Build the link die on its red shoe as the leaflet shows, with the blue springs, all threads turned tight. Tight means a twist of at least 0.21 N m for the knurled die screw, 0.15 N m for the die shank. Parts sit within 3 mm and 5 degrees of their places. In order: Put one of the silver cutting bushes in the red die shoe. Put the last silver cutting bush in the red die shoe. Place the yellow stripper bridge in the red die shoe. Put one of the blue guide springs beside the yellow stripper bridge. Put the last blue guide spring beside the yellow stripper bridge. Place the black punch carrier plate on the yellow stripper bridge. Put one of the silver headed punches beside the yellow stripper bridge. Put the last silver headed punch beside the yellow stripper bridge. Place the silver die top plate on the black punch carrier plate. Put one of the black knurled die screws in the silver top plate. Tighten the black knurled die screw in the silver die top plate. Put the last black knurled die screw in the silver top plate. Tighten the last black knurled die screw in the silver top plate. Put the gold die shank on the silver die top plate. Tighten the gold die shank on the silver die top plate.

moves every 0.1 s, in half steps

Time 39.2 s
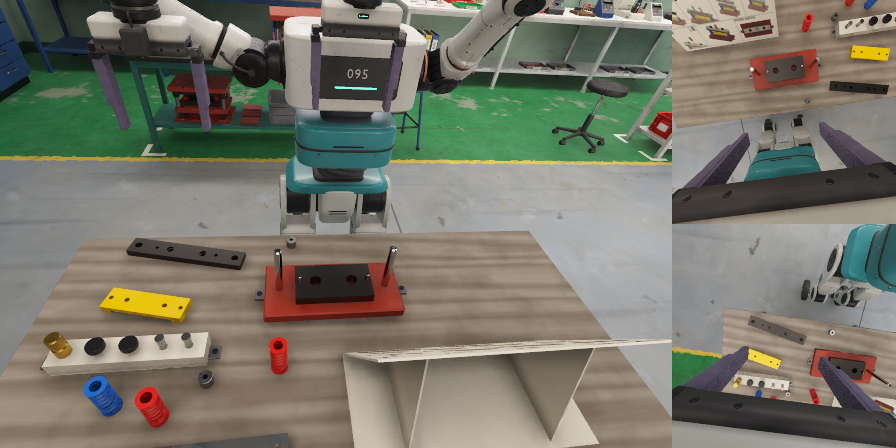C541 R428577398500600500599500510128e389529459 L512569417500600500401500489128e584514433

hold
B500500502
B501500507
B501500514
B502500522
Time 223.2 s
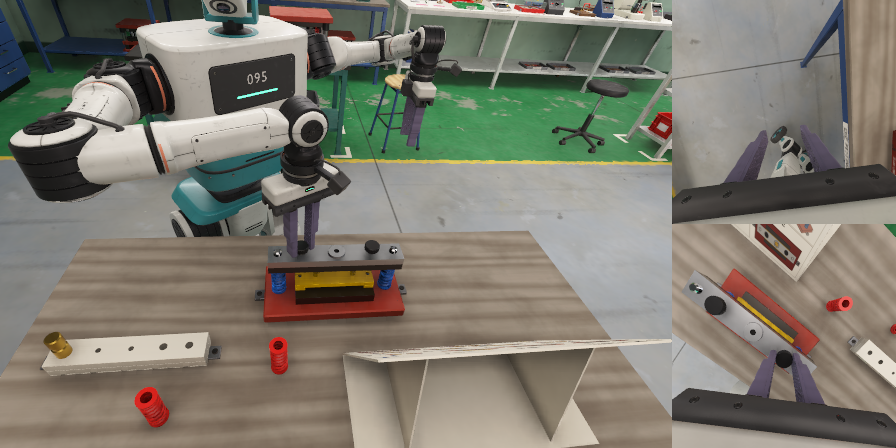C541 R491624372500600500420500440029e423560342 L561619486500600500511500401060e543577554

R501500499500608500500
R501500499500608500500
R501500499500606500500
R501500499500606500500e499488501
R501502499500608500500
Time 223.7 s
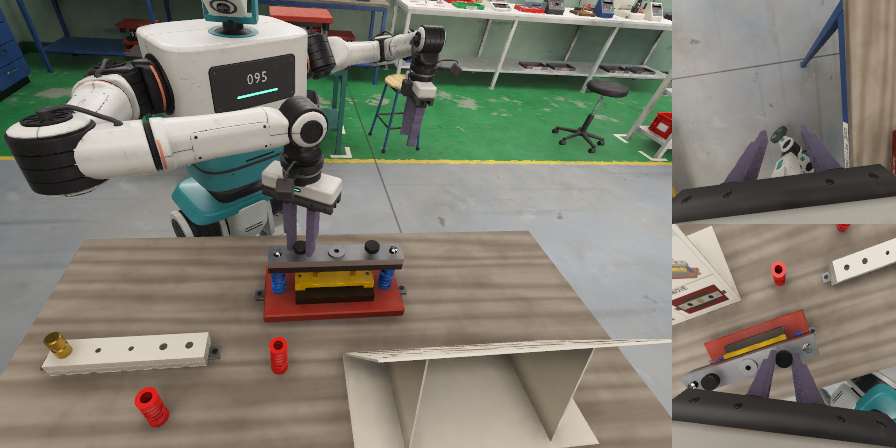C541 R491624372500600500407500536029e422558342 L561619486500600500511500401060e543577554

R500502500500600500500
R500500500500562500500
R500500500500522500500
hold
hold
R500500500500498500510
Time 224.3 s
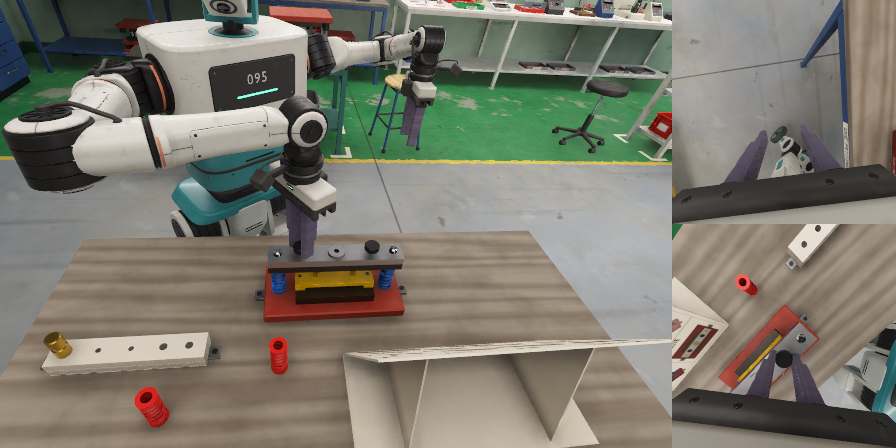C541 R491624372500600500434500575029e422557342 L561619486500600500511500401060e543577554

R500500500500488500508
R500500500500452500500
R500500500500414500500
R500500500500396500500
R500502500500392500500
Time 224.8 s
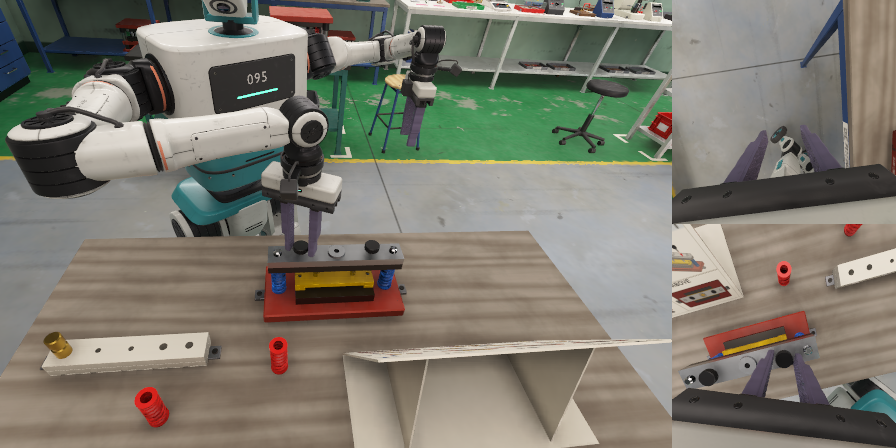C541 R491625372500600500402500520037e422559342 L561619486500600500511500401060e543577554

R500502500500392500500e500500500
R500500500500394500500
R500498500499394499500
R500500500499392499500
R499500499500392500500
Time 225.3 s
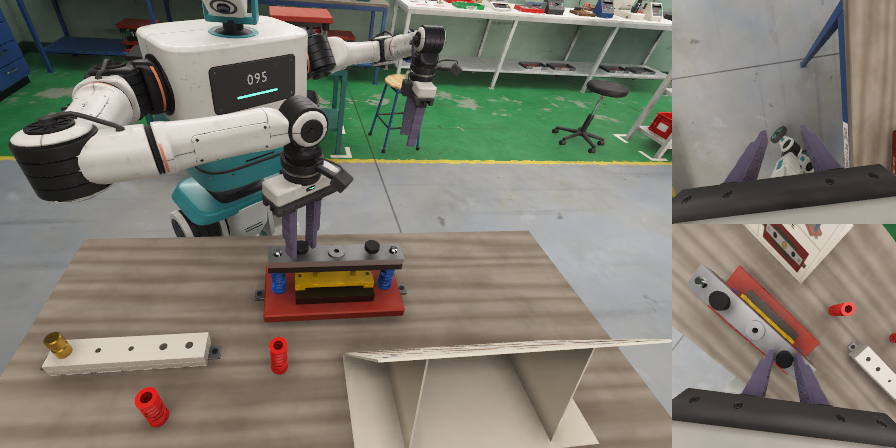C541 R491624372500600499424500434037e423560342 L561619486500600500511500401060e543577554

R500500500501392501500
R501500499500394500500
R500500500500394500500
R500500500500392500500
R500500500501392499500
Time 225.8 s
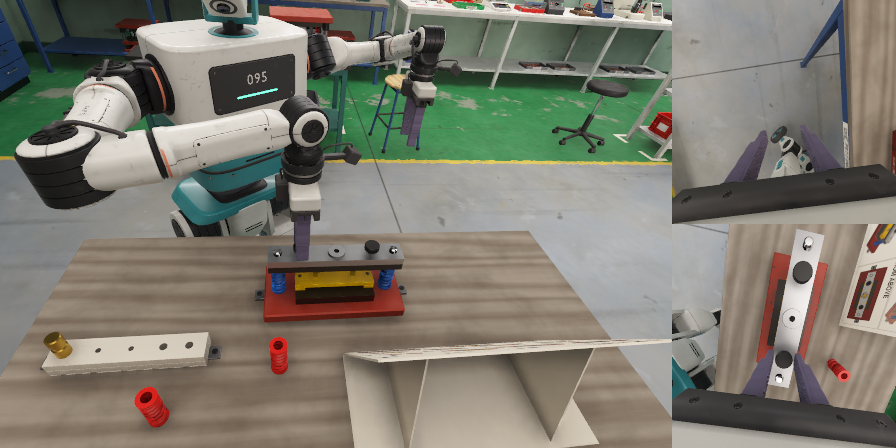C541 R491624372500600500526500403037e423563342 L561619486500600500511500401060e543577554

R500502500501394499500e496504498
R500502500500394500500
R500500500500392500500
R500500500500392500500
R500500500500394500500
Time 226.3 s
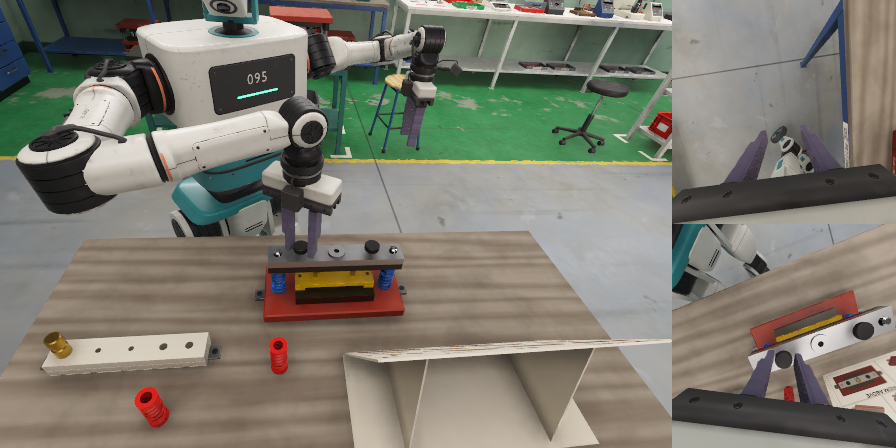C541 R491625372500600500596500471037e423564341 L561619486500600500511500401060e543577554

R500500500500394500500
R500500500500392500500
R500500500500392500500e500498500
R500500500500394500500
R500500500500394500500
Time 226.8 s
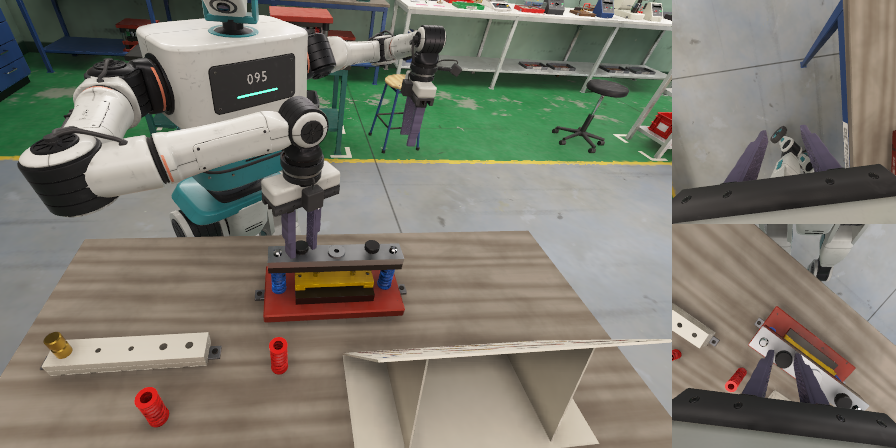C541 R491625372500600500576500565037e423565341 L561619486500600500511500401060e543577554

R500500500500392500500
R500500500500392500500
R500500500500394500500
R500500500500400500486
R500500500500440500500
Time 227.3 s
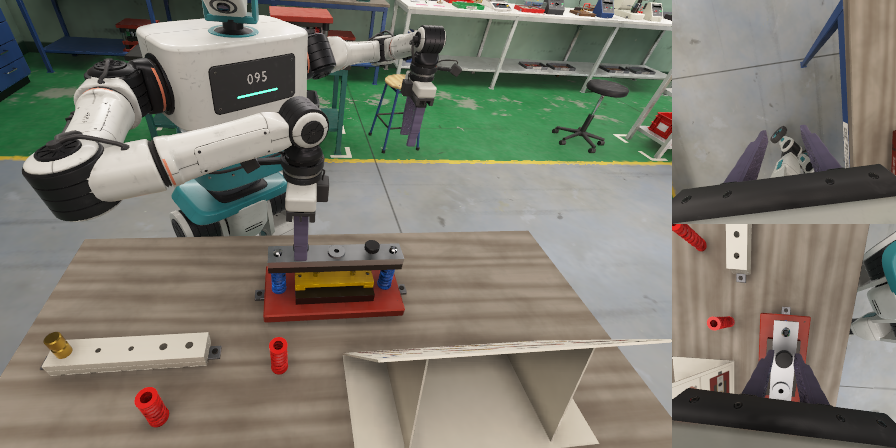C541 R491625372500600500491500600037e423567341 L561619486500600500511500401060e543577554

R500500500500490500500
R500500500500544500500
R500500500500586500500e497490500
R500500500500604500500
R500500500500608500493
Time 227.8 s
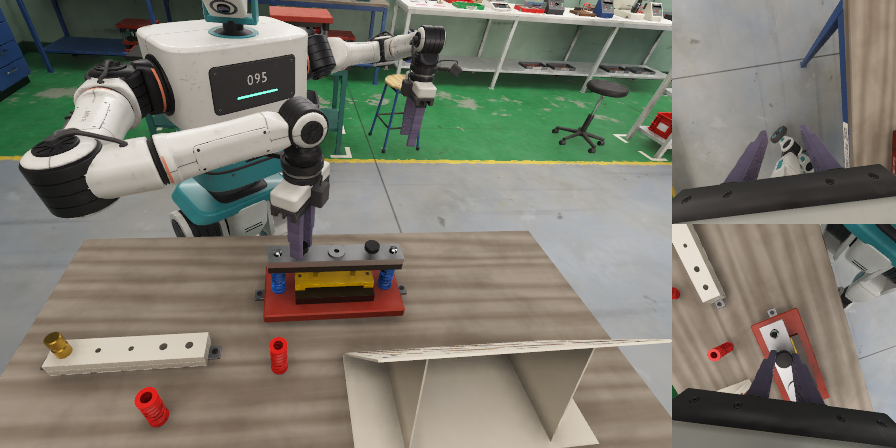C541 R491625372500600500549500587029e423566341 L561619486500600500511500401060e543577554

R500500500500608500504
R500500500499608501500
R500500500499606501500
R500500500500606500500
R500500500500608500500
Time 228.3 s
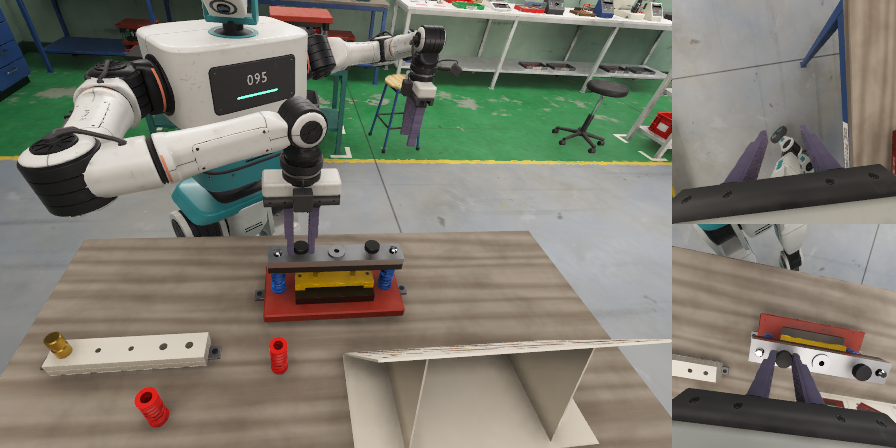C541 R491625372500600500600500504029e423565341 L561619486500600500511500401060e543577554

R501500501500608500500e501488501
R501500501500608500500
R501500501501608501500
R501500501500606500500
R501500501500606500500
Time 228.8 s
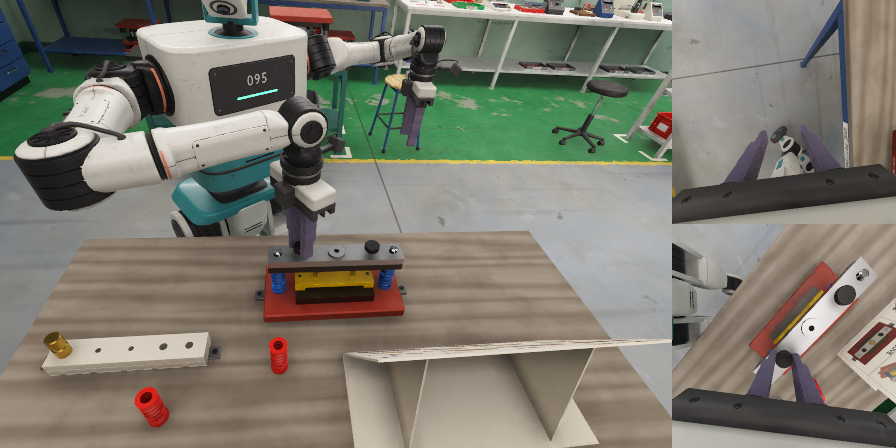C541 R491625372500600500556500417029e423563342 L561619486500600500511500401060e543577554

R501500501500608500500
R501500501500608500500
R503500500500606500500
R503500500500606500500
R503500500500608500500e497488500
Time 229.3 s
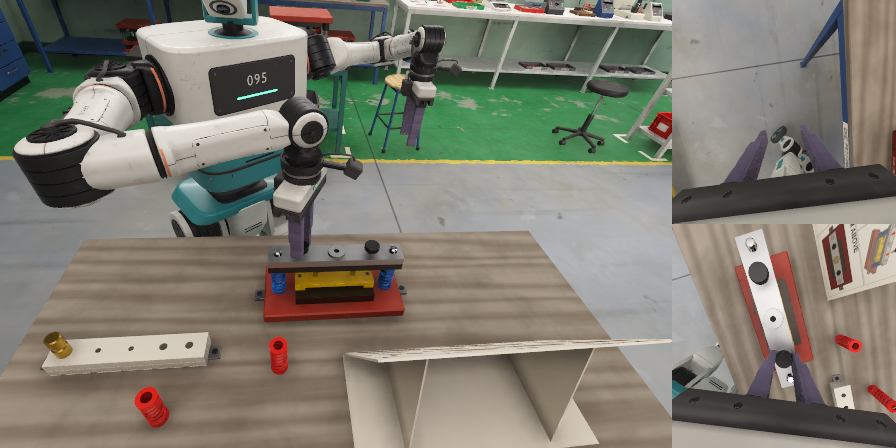C541 R491625372500600500460500408029e423562342 L561618486500600500511500401060e543577554

R501500499500608500500
R501500499500608500500
R501500499500608500500
R501500499500606500500
R501500499500606500500
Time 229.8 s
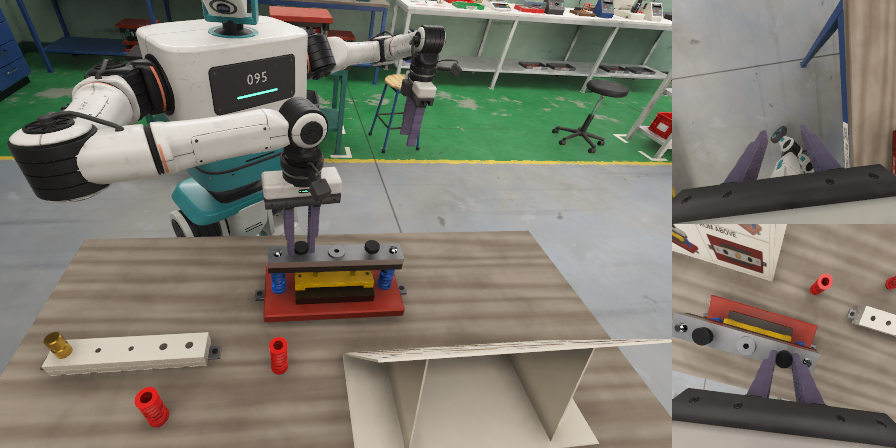C541 R491625372500600500401500486029e423560342 L561619486500600500511500401060e543577554

R501500499500608500500
R501500499500608500500
R501500499500608500500e499486501
R500500500499600501500
R500500500499562501500
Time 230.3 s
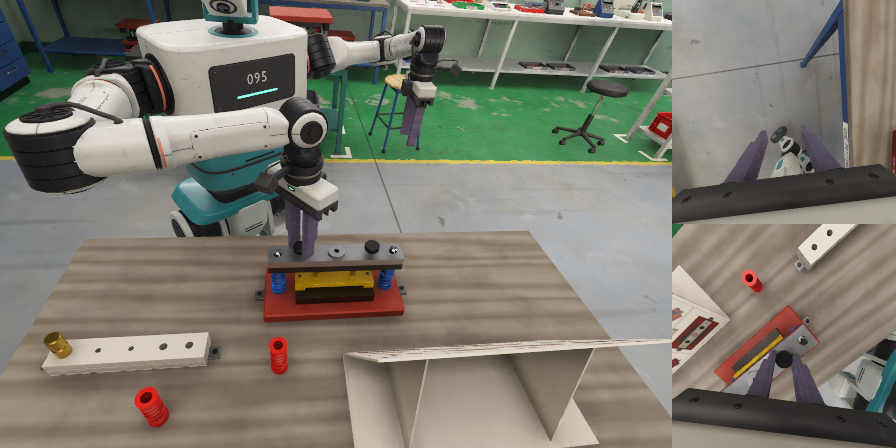C541 R491625372500600500431500572029e422557342 L561619486500600500511500401060e543577554

R500500500500522500500
hold
hold
R500500500500498500510
R500500500500488500508
R500500500500450500500
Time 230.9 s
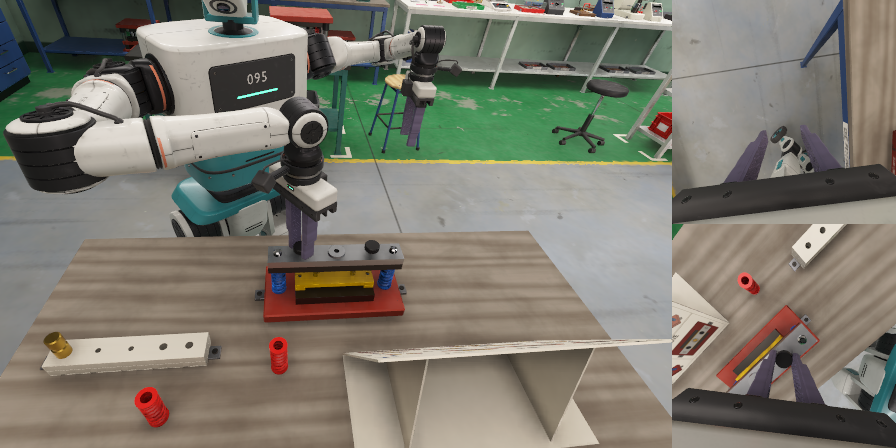C541 R491625372500600500431500573029e422557342 L561619486500600500511500401060e543577554

R500500500500414500500
R500500500500396500500
R499500499500392500500
R500500500500392500500
R500500500500394500500
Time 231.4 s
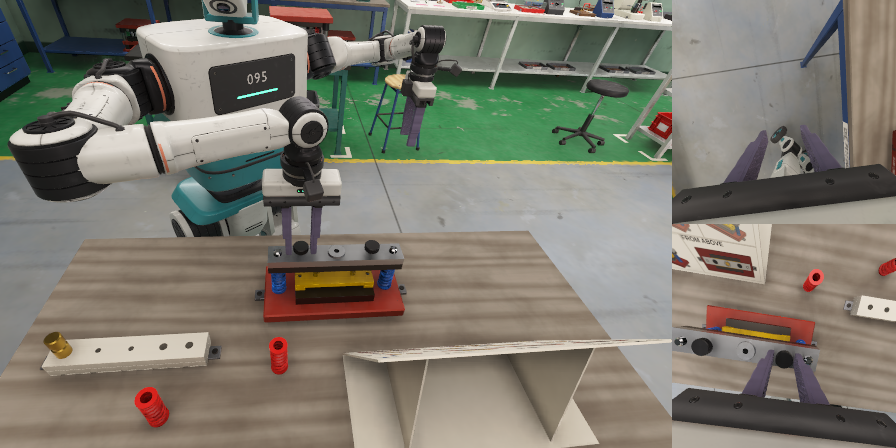C541 R491625372500600500402500479037e423560342 L561619486500600500511500401060e543577554

R500502500500394500500
R500500500500392500500e500502500
R500500500500392500500
R500500500501392499500
R500500500501392499500
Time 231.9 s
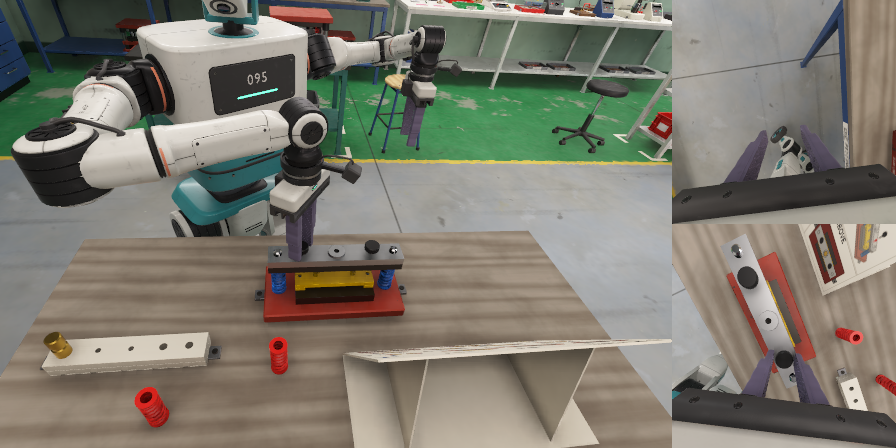C541 R491625372500600500467500406037e423562342 L561619486500600500511500401060e543577554

R500500500500394500500
R500500500500394500500
R500500500500392500500
R500500500500392500500e500498500
R500500500500392500500
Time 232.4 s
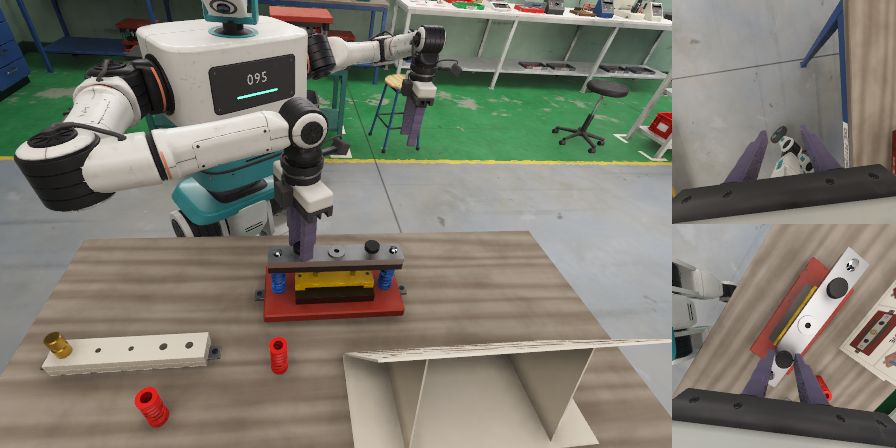C541 R491625372500600500563500422037e423563342 L561619486500600500511500401060e543577554

R500500500500394500500
R500500500500394500500
R500500500500392500500
R500500500500392500500
R500500500500394500500
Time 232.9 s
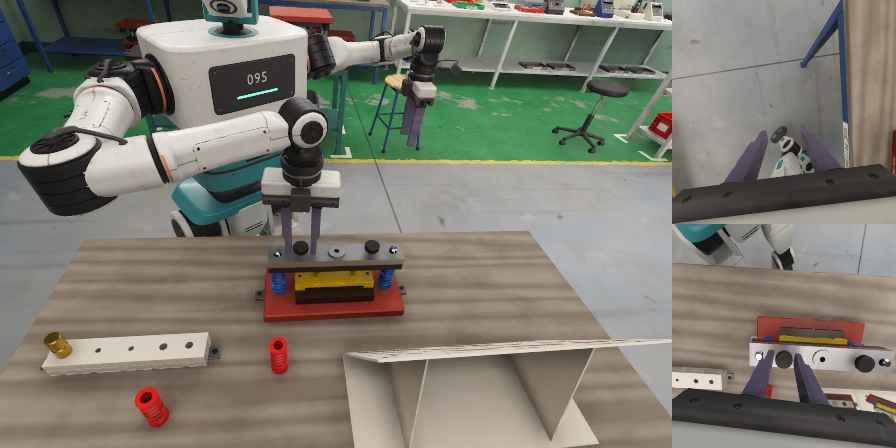C541 R491625372500600500600500502037e423565341 L561619486500600500511500401060e543577554

R500500500500394500500
R500500500500392500500
R500500500500392500500e500500500
R500500500500392500500
R500500500500392500500
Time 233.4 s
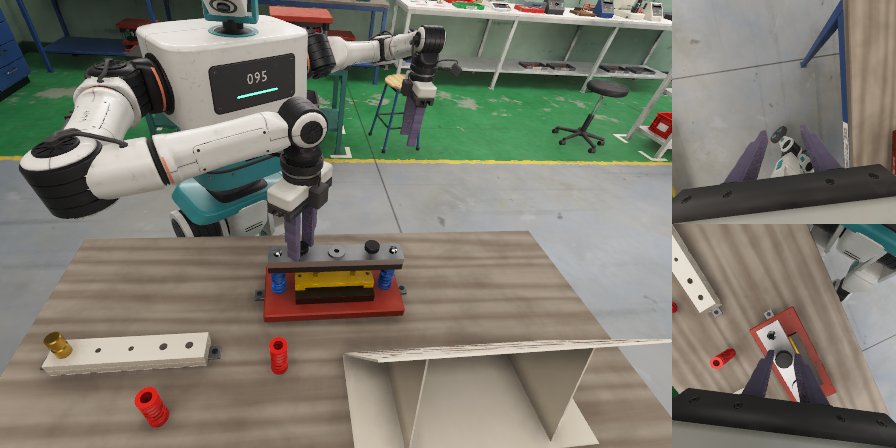C541 R491625372500600500542500591037e423566341 L561619486500600500511500401060e543577554

R500502500500394500500
R500500500500402500486
R500500500500440500500
R500500500500488500500
R500500500500544500500
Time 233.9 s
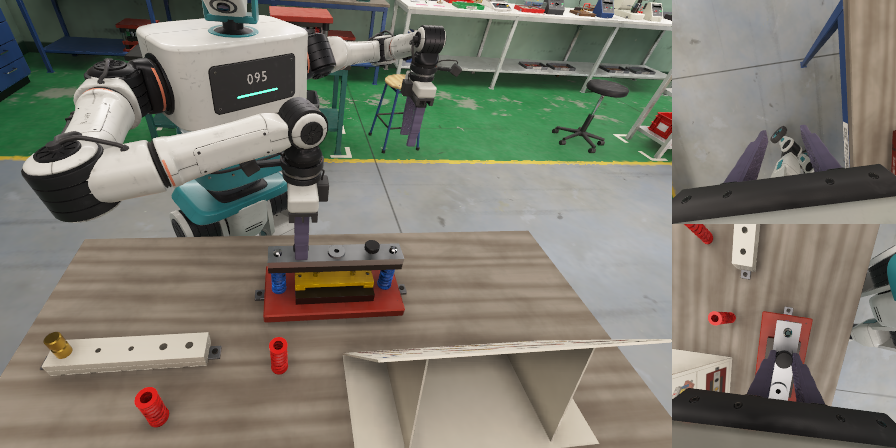C541 R491625372500600500493500600029e423567341 L561619486500600500511500401060e543577554

R500500500500588500500
R500500500499604501500e500490500
R500500500499606501493
R500500500500608500504
R500500500500608500500
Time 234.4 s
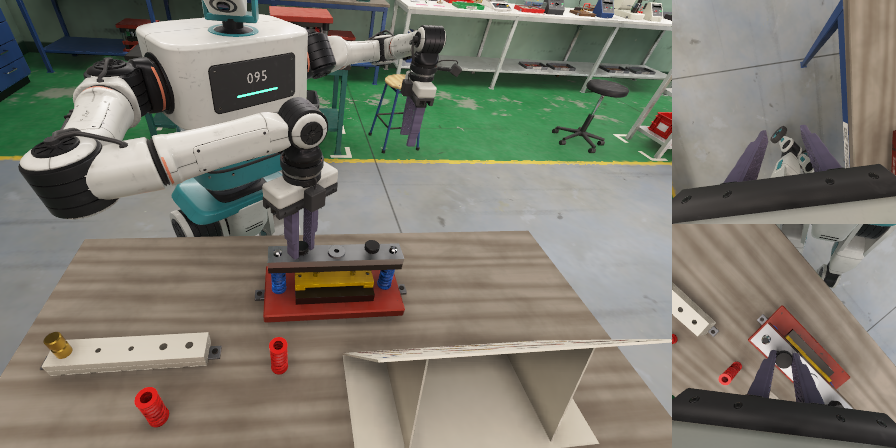C541 R491625372500600500579500561029e423566341 L561619486500600500511500401060e543576554

R500500500500608500500
R500500500500608500500e501490501
R500500500500608500500
R500500500500608500500
R500500500500606500500
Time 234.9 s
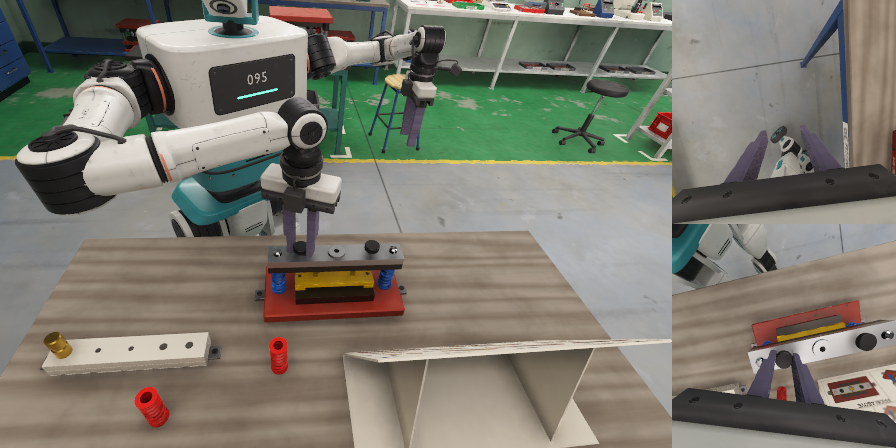C541 R491625372500600500594500465029e423564341 L561619486500600500511500401060e543577554

R500500500500606500500
R500500500501608501500
R500500500501608501500
R501500501500608500500e501488501
R501500501500608500500
